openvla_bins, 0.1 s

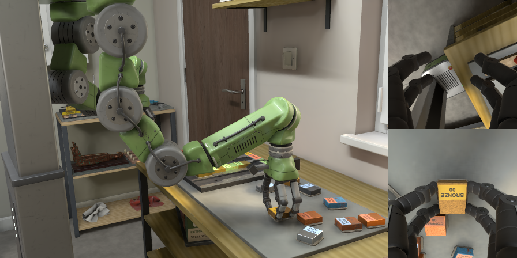R 227 211 1053, 5 97 24, -29 -21 93, 35, tips 19 -25 146, 18 26 146, -18 25 146, -18 -26 146. L -220 2 1642, 4 97 23, 100 -3 -6, 58, tips 18 38 147, 18 -37 147, -18 -37 147, -18 36 147. Base. Camera 498, -4 -97 -23

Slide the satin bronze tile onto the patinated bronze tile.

127 120 128 128 128 128 40 128 128 128 128 128 128 128 128 128 128 128 128 128 128 128 128 128 128 118 128 128 128 128 128 128 128 128 128 128 128 128 128 128 128
